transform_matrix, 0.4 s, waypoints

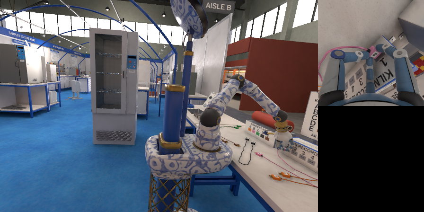R 615 34 901, 43 8 -90, 89 16 43, 18, tips 0 -13 133, 24 7 146, -12 3 143. Base. Camera -327 -796 1325, 11 97 -20, 99 -10 6
matrix: -0.179 0.886 0.427 0.615 0.984 0.160 0.079 0.034 0.002 0.434 -0.901 0.901; gripper: 0.018; thumb: 0.000 -0.013 0.133; index: 0.024 0.007 0.146; middle: -0.012 0.003 0.143
base: 0.000 0.000 0.000

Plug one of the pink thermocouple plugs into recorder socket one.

matrix: -0.158 0.891 0.426 0.626 0.988 0.141 0.070 0.035 0.002 0.431 -0.902 0.900; gripper: 0.003; thumb: 0.000 -0.009 0.132; index: 0.006 0.008 0.140; middle: 0.004 0.001 0.134
